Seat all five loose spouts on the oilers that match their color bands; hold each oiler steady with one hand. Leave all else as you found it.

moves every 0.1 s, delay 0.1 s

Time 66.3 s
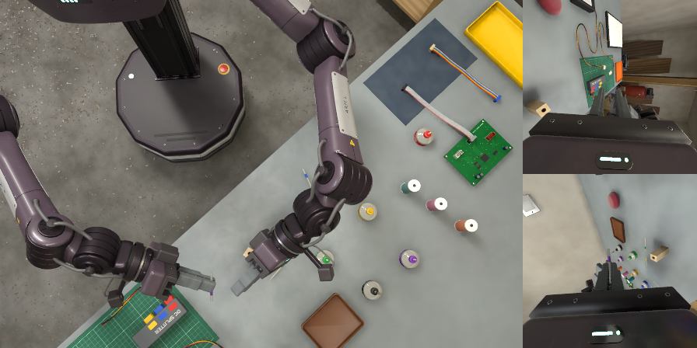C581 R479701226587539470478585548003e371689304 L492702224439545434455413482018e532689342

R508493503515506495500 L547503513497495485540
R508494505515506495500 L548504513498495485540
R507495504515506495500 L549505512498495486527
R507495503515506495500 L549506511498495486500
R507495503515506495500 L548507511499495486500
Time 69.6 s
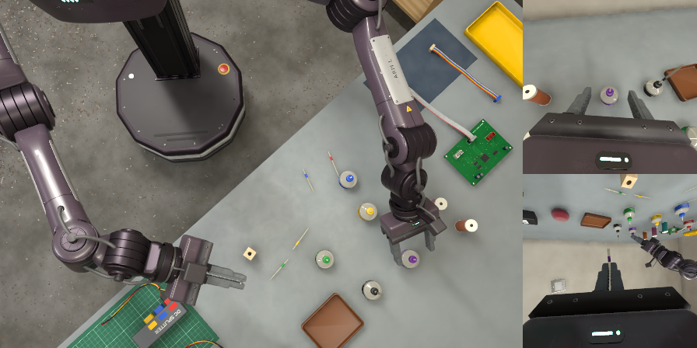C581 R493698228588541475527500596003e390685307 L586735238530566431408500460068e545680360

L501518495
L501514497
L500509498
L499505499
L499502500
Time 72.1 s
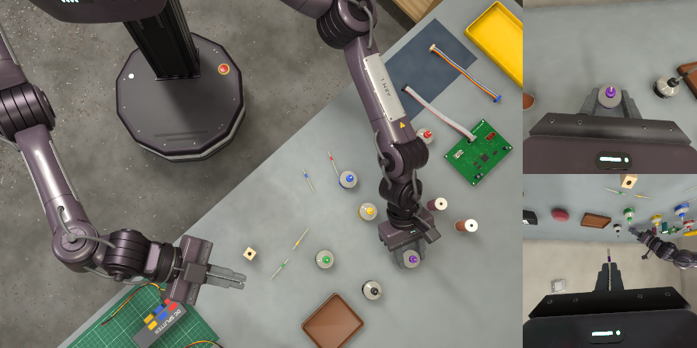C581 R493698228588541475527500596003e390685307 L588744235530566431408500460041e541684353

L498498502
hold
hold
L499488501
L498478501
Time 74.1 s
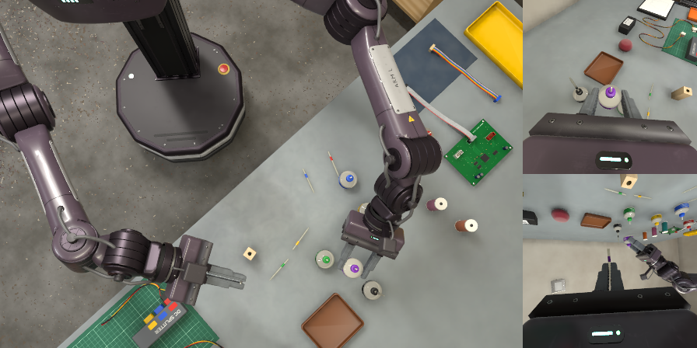C581 R493698228588541475527500596003e390685307 L545722231471566430407500538041e543676352

L446494498500513500500
L446495498500512500500
L447496498500511501500
L448497498500510500500
L448497498500510500500
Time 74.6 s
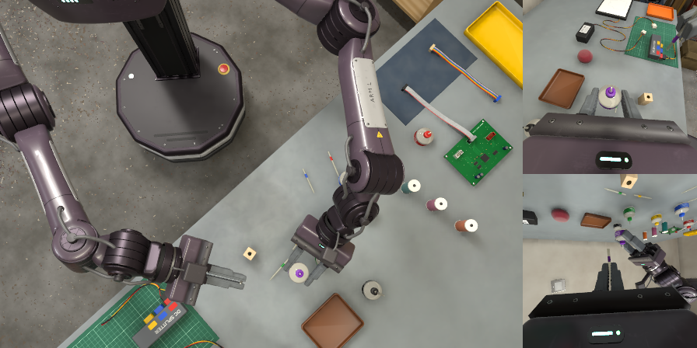C581 R493698228588541475527500596004e390685307 L517720229456565439419500558041e540678346

L451497498500509500500
L457498498500508500500
L468498499500506500500
L480498501500504500500
L490498502
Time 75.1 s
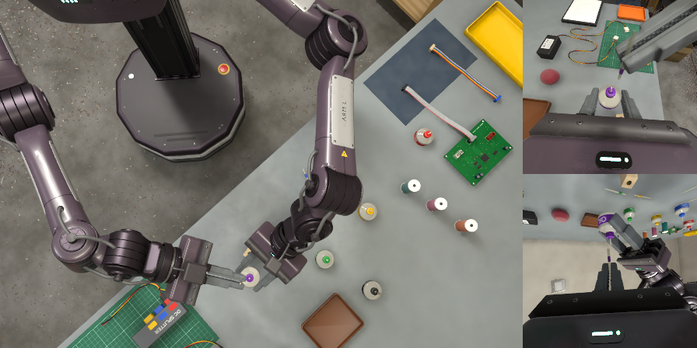C581 R492698228588541475527500596004e390685307 L493719227447566447429500570041e534679339

hold
L499499501
hold
hold
hold
R498500502
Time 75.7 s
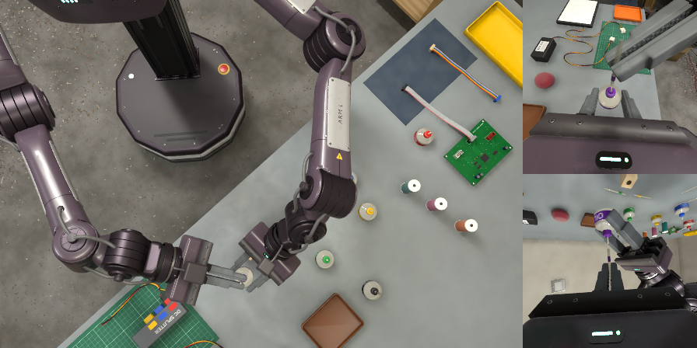C581 R493698228588541475527500596004e390685307 L491719227446566447430500572041e534680338

R499501502
R499502502
R499502503
hold
hold
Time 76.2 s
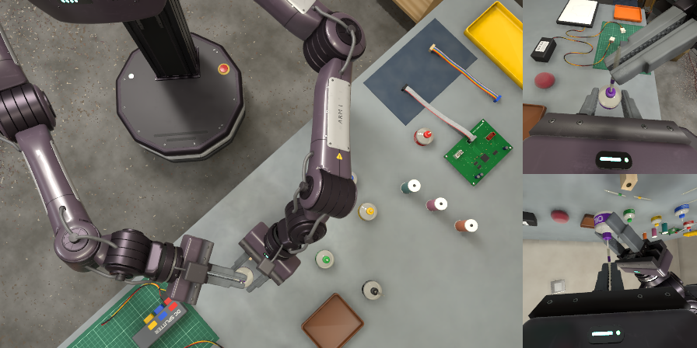C581 R493699228588541475527500596004e390685307 L491719227446566447430500572041e534680338

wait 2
R497499501
R497500501
R498501502
R499502503
R499502502
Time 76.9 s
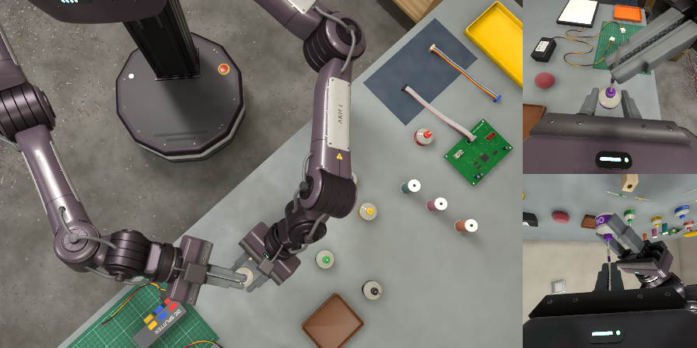C581 R492700228588541475527500596004e390686307 L491719227446566447430500572041e534680338

R498502502
R498502502
hold
R498501502
hold
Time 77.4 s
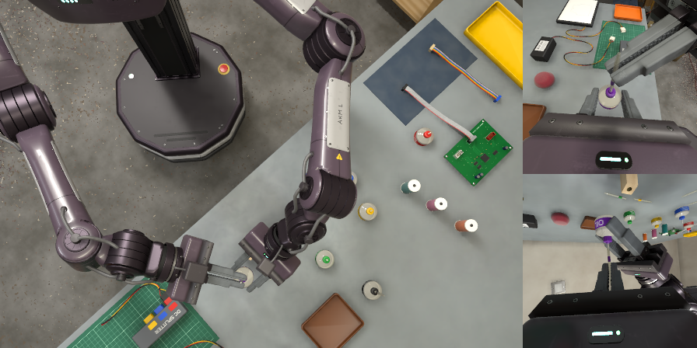C581 R493701228588541475527500596004e390686307 L491720227446566448430500572041e534680338

hold
R498503502
R498506502
R498508502
R498508502
R498508502
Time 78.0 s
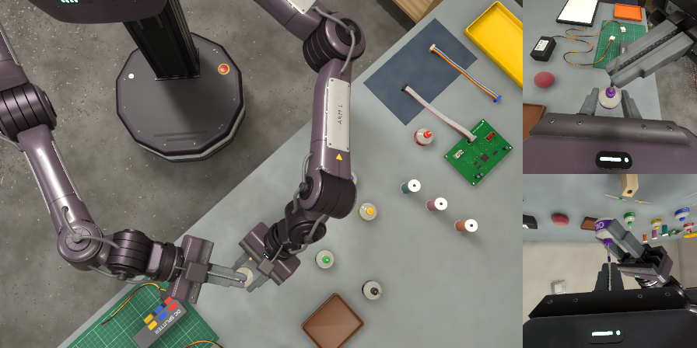C581 R493703228588540475527500596004e390687307 L491720227446566448430500572041e534680338

R498509502
hold
hold
R498500502
R498497502
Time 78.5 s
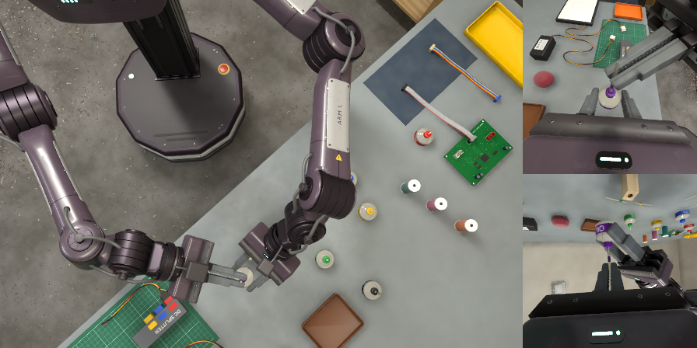C581 R493704228588540475527500596004e389687308 L491720227446566448430500571041e534680338

R498496502
R499496502
R499497502
hold
hold
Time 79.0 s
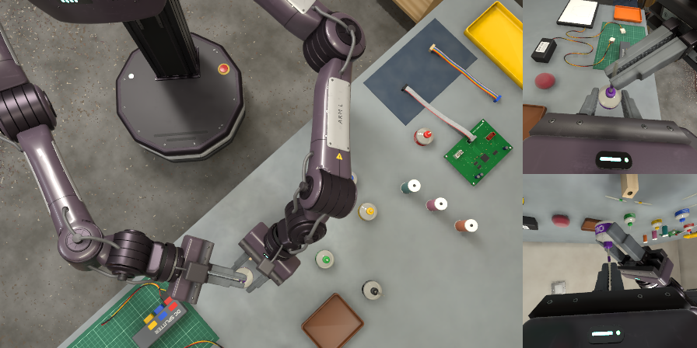C581 R493703228588541475527500596004e390686307 L491719227446565447430500572041e534679338

R498498502500500500514
hold
hold
hold
hold
hold
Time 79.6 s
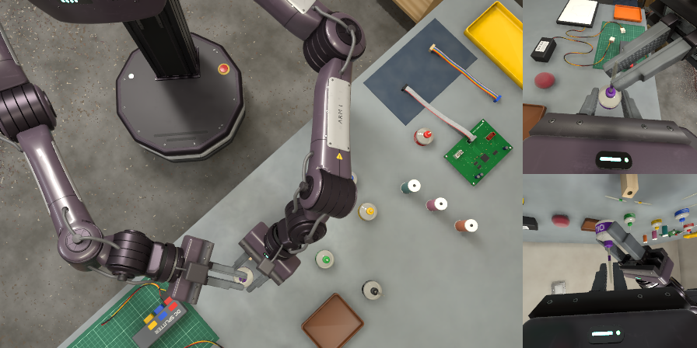C581 R493703228588541475527500596017e390686307 L491719227446566447430500572041e534679338

hold
hold
R494497504 L504498502500497500500
R485492506 L514497502500492500500
R480491507497499500500 L529497503500488500500
R483491507492498501500 L543497504500486500500
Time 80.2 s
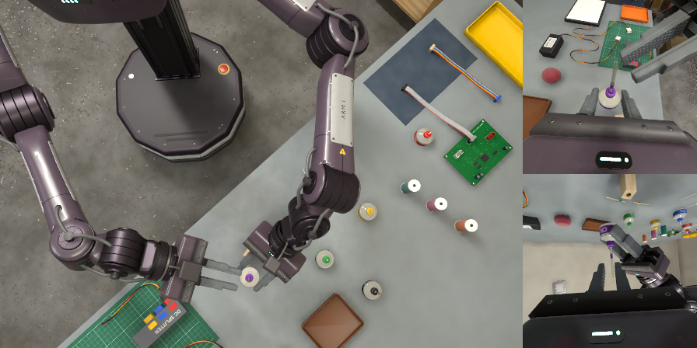C581 R489701229588541475527501596018e388689307 L495719227450566443425500566041e535680340

R488494506488496502500 L552499505499486500500
R493496505486495503500 L555501505499486500500
R495496504485494503506 L554503505500487500500
R497496504484494503500 L553503504500487500500
R497496504483495503500e496504501 L553504505500487499500
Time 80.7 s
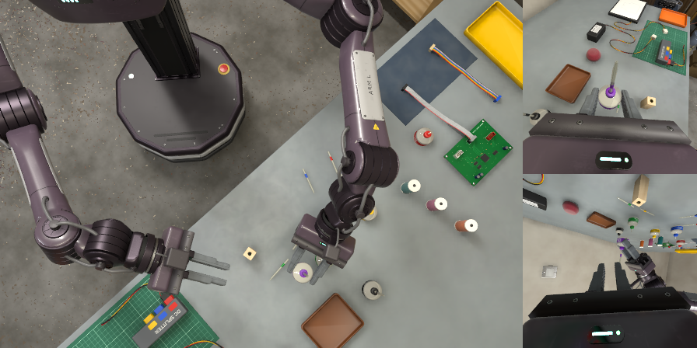C581 R484698231588539473518525595018e381694308 L524720229466565432410500544041e542678351

R498497506483494503500e497505502 L554505506500487499500
R499496507484494503500e495502500 L554506506500486500500
R500497507484495503500 L553507505500485500500
R501497507484495503500 L553509506500484500500
R501497507484494503500 L553510506500483499500
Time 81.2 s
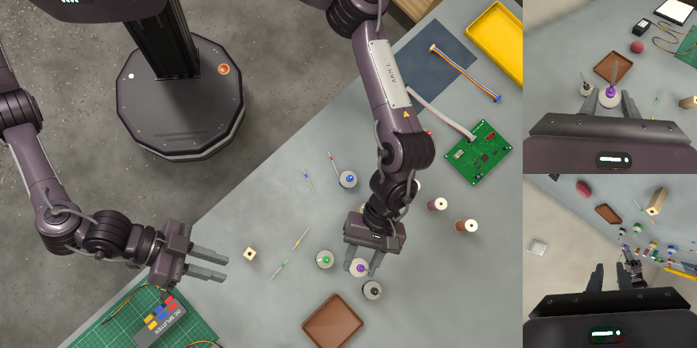C581 R485697234589535470506555583024e377697309 L555724231485566426402500519041e544677355

R502496508483494503500 L550512506500482499500
R503496509483495503500 L545514506500481500500
R504497509484495503500 L539515505499481500500
R506497510484494503500 L532516505499481499500
R507497510484494503500 L524517504500481499500
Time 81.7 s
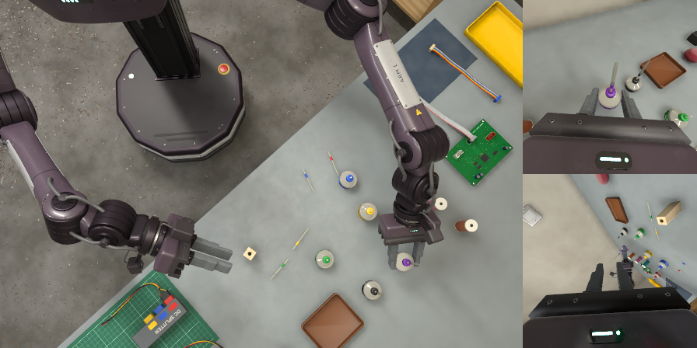C581 R487696237590531469494578562024e374699309 L581732234511565425401499485041e544678356

R507498510484495503500 L516517503500481500500
R508498510483495503500 L508517503500485500500
R509498510483494503500 L502516503500492499500
R510497510484494503500 L500513502500497499500
R511498510484495503500 L499510502
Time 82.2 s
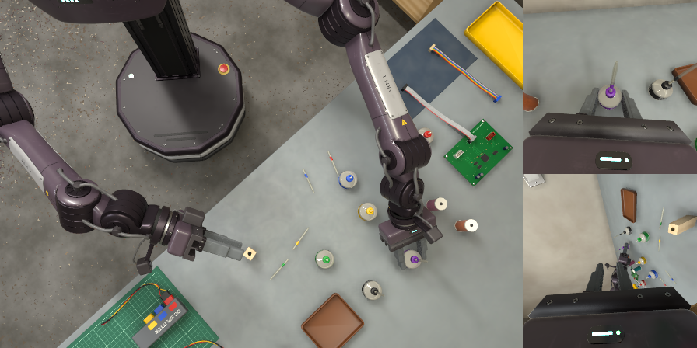C581 R492695242591527470484593534024e372699309 L587742235530566431408500460041e542683354

R512498510484495503500 L498506501500500500524
R513499510484495503500
R510500507487496502500
R504500504494498501500
hold
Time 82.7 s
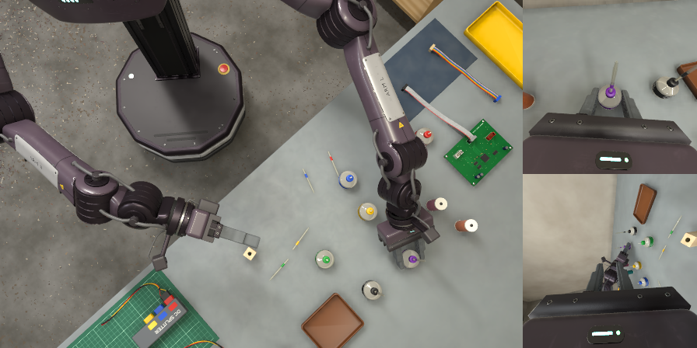C581 R499695246593524471477597506024e373697308 L588744235530566431408500460048e541684354

hold
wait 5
R499499501
hold
R499498501
hold
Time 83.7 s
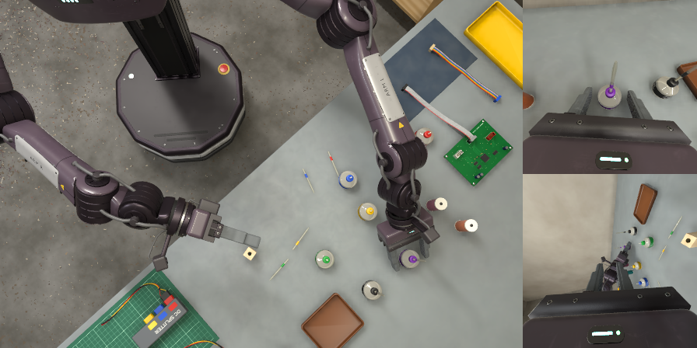C581 R499695246593524471477597507024e373697308 L588744235530566431408500460065e541684354

R499499501 L499498502
L499496502
L497489505
L496479508
L495471511
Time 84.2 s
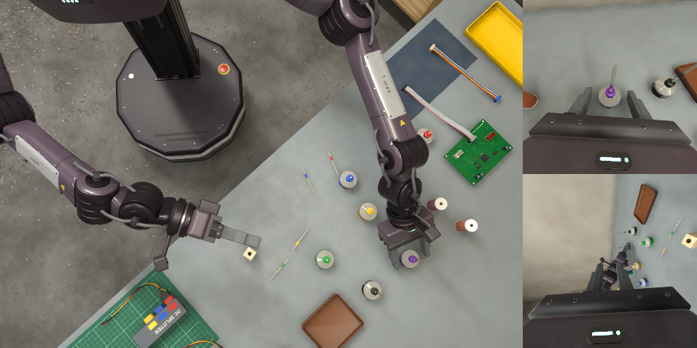C581 R499695246593524471477597507024e374697308 L587742236530566431408500460065e542684355

L493469513501501500500
L489470513504505500500
L485473511507509499460
L477477510509513498460
L469481510509515498460
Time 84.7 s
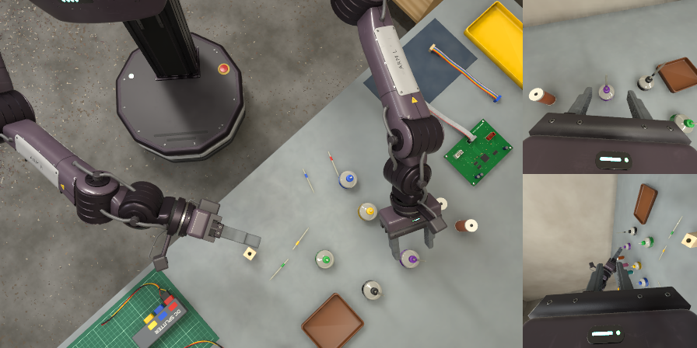C581 R499695246592524471477597507024e374697308 L582726242525570433405504469065e546676362

L464484509509515499500
L459487509510515499500
L454490507509516499470
L452493506508516500500
L451497505508517500500
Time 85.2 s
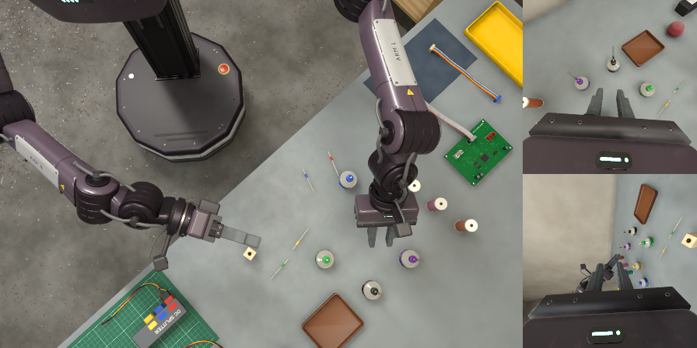C581 R499695246593524471477597507024e374697308 L561720246508580441400509499025e547672361

L452500505508517500500
L452503504507517501500
L455506503507517501500
L459510502506517501500
L464512501505517501500e491502481
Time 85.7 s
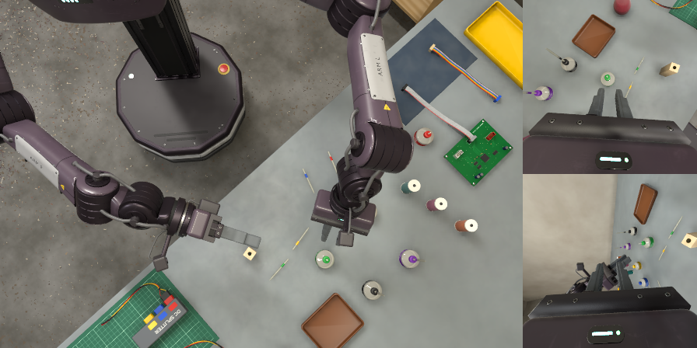C581 R499695246592524471477597507024e374697308 L536722247491588453405507531020e544673353

L471516501505517502500e491499481
L477518500504516502500e491499481
L486517500503513502500e492498483
L493512500502510501500e492501486
L497506500e494502490
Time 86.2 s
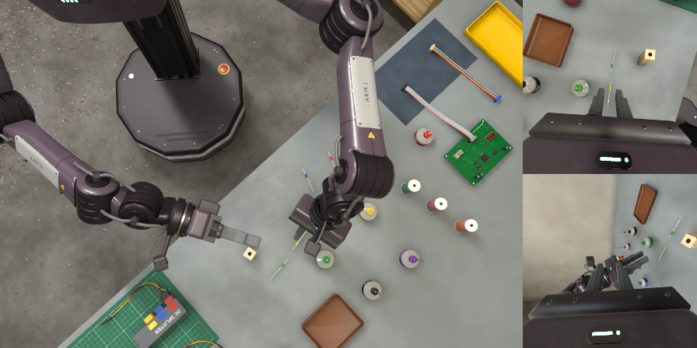C581 R499695246592524471477597507024e374697308 L524731247476591465418501557020e540673345

L498502501500502500500
hold
hold
L496508498
L494518495500499500500
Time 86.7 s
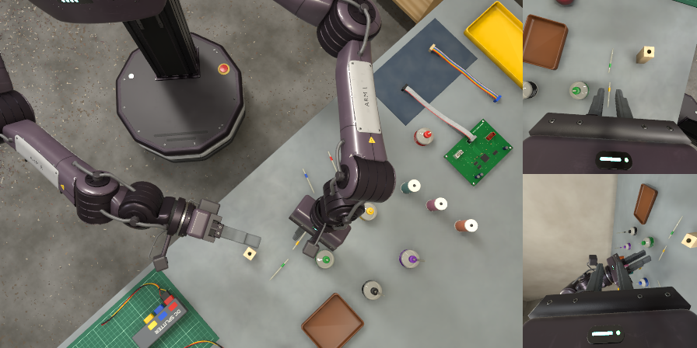C581 R499695246592524471477597507024e374697308 L523732246475590466420500560020e539674344

L492522493
L493521493
L493518495500500500500
L495513496
L496509498
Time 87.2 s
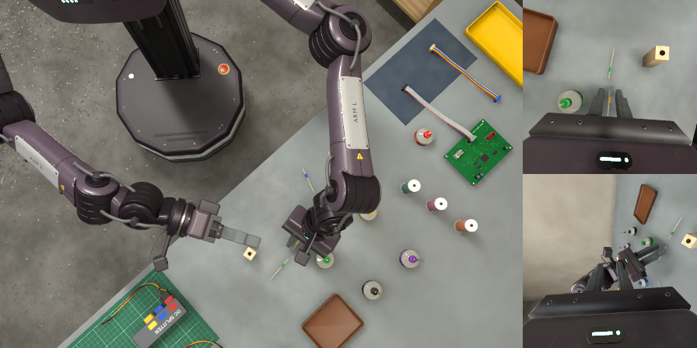C581 R499695246592524471477597507024e374697308 L520744242475591466420500560020e536677340

L497506499
L497503500
L498501501
L499500501
L499500501500500500480
